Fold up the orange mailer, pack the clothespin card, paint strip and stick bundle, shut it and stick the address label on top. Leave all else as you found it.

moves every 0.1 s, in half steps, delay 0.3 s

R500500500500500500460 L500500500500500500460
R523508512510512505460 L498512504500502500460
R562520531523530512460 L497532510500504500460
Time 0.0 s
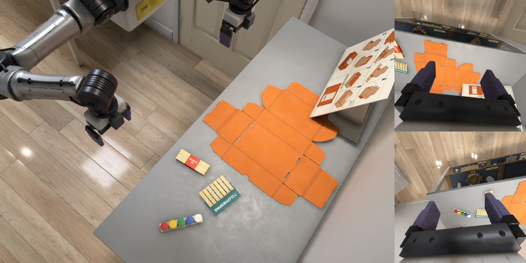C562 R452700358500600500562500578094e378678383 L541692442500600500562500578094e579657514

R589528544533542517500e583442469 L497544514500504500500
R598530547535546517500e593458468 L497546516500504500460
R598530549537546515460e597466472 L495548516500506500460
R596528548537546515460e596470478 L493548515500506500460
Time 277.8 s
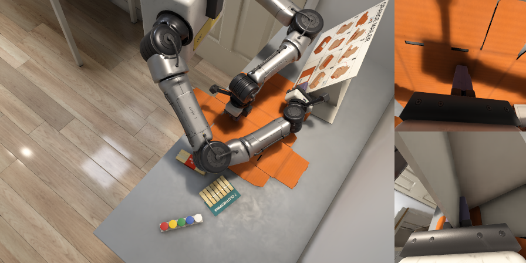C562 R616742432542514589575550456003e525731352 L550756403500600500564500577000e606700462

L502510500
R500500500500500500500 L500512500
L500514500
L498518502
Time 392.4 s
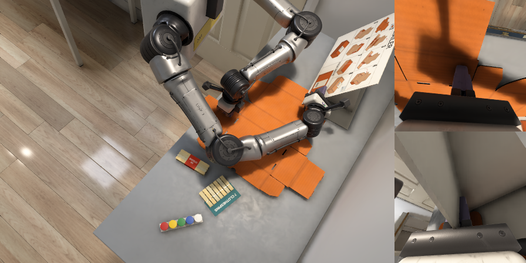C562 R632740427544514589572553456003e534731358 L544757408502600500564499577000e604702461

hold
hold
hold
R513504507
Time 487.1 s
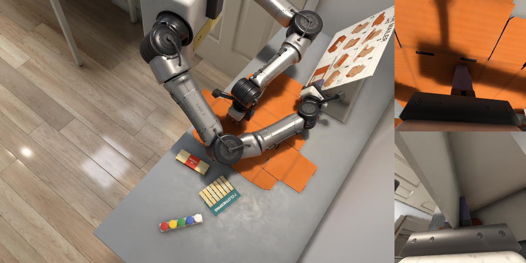C562 R631740434547512588572552454003e535733360 L552757400501600500564499577000e605701461

R499502494 L500482498
R495502490e495492492 L506482505
R495502490e493492489 L529492537
R495502490e493492489 L556500569
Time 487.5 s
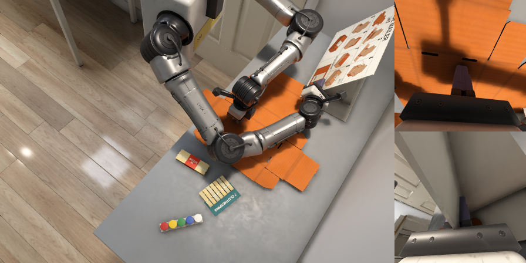C562 R632740435546512588573552455003e536733360 L552755400500600500564500577000e605700461

R495502490e493490487 L573504587
R495502490497502506500e493490487 L573504587
R493504487e493494489 L571504584
R493504487e493494491 L571502584
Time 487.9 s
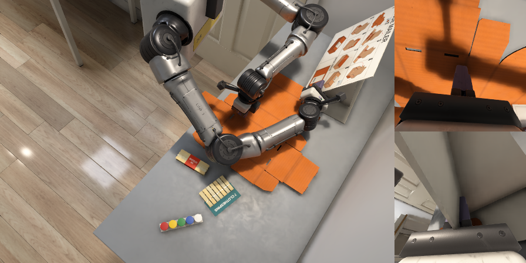C562 R631740433546512588573552455003e534733360 L558752407500600500564500577000e612698469

Re499490492 L573502587
Re503488494 L567504582
Re503490494 L542512552
Re503488494 L513516517
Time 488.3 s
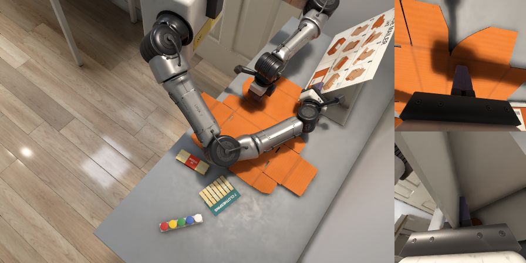C562 R629739431547512588572552455003e532733358 L574753425500600499564501577000e624697489

Re502490496 L498516498
Re502490496 L498512496
Re503490494 L500510500
R500504500e503490494 L500510500
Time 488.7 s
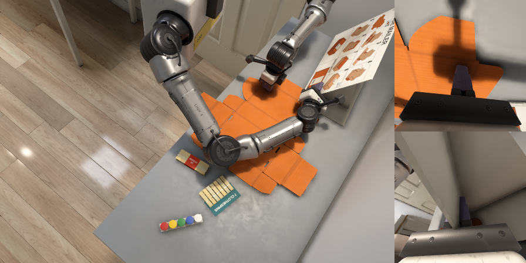C562 R629739431547512587572552454003e532733358 L583754437500600500564500577000e629697504

Re503488494 L500508500
Re503488494 L500508500
Re505488494 L500510500
Re505488494 L500514500
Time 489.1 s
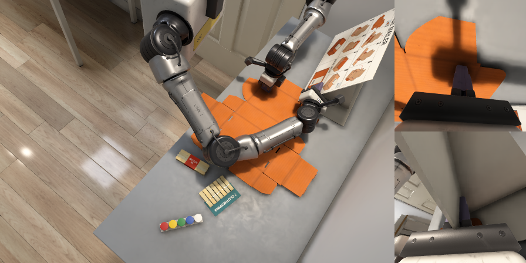C562 R629739430547512588572552454003e532733358 L583757437500600500564500577000e629698503

Re505488494 L498516500
R502500498497500508500e505486494 L498520502
Re505486494 L496522504
Re505488494 L496524504
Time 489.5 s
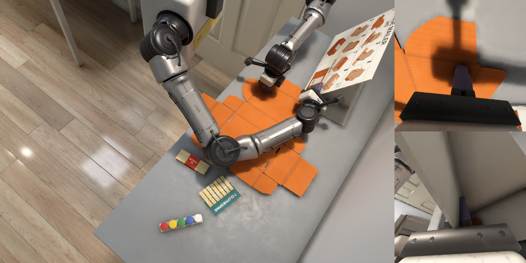C562 R629740430547512587572551454003e532733358 L583757437500600499564500577000e629698503

Re505486494 L494526503
Re506484495
Re506484495
Re506486495
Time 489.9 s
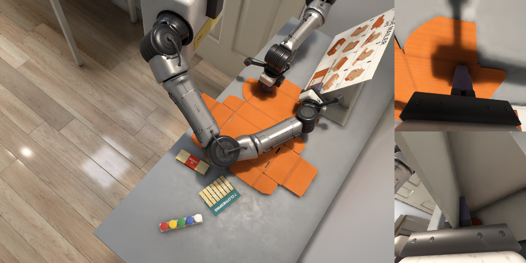C562 R629740430547512587572551454003e532733358 L583757437501600498564500577000e629698503

Re506484495
Re507484493
Re507484493
Re506484495
Re506484495
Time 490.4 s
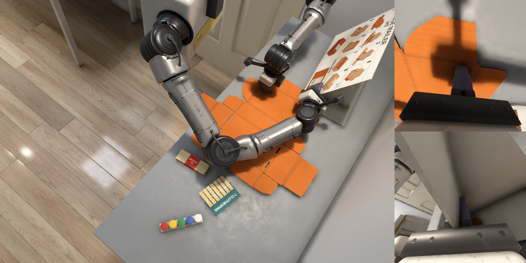C562 R629740431547512587572551454003e532734358 L583757437502600498564500577000e629698503

Re506484495
Re508484495 L492526505
R504500496e508484495
Re508484495
Re508484497
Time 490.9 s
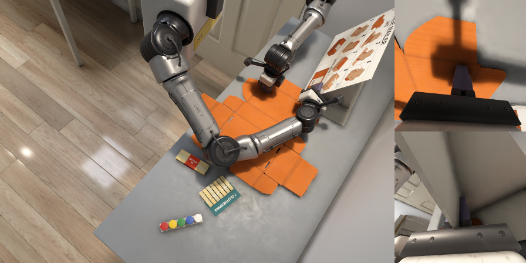C562 R629740431547512587572551454003e532734358 L583757437502600498564500577000e629698503

Re508484497
Re508486497
Re508484495
Re508484495
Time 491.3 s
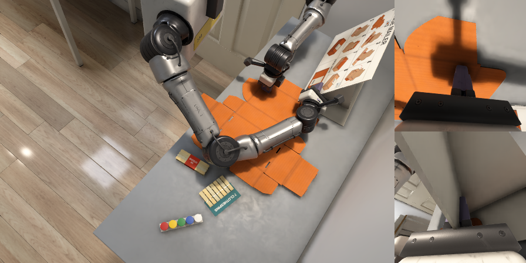C562 R629740431547512587572551454003e532733358 L583757437502600498564500577000e629698503

Re508484495
Re508486497
Re508484497
R506500497e510484497 L490526505
Re510484495
Re510484495
R508502495e510484497 L487526507
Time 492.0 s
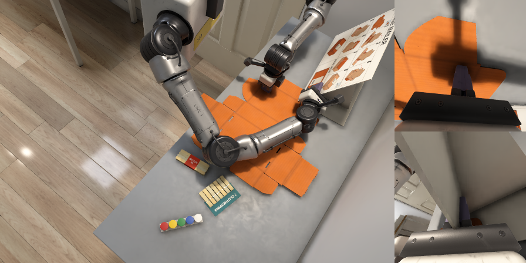C562 R629740431548512587572551454003e532734358 L583757437502600498564500577000e629698503

Re510484499
Re510484499 L487528507
Re510484497
Re512486497
